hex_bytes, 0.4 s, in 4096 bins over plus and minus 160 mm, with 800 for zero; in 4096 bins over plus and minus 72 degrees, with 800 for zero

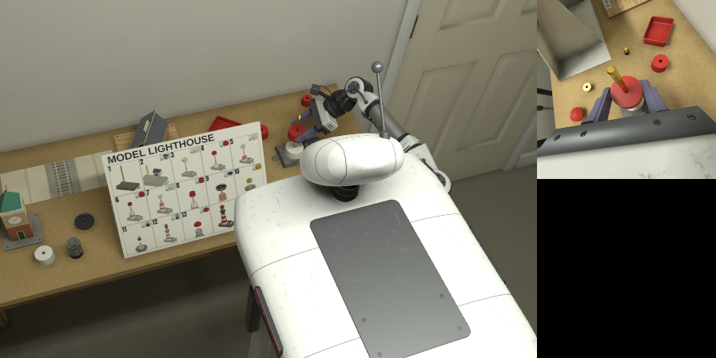R 193 1437 1278, -70 70 -12, -16 0 99, 52. Base. Camera 1548, 6 79 61, 100 -7 0

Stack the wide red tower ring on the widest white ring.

67A80098D8008008009D7800800800
